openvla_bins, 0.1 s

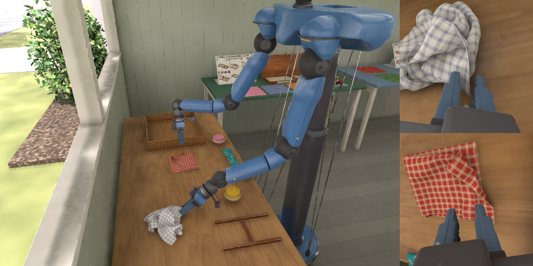R -112 55 1650, 10 99 11, -21 -9 97, 24. L -76 351 1241, -74 66 17, 8 -17 98, 19. Base. Camera 929, -2 -88 -48

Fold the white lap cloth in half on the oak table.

128 128 128 128 128 128 64 129 127 128 128 128 128 43 128 128 128
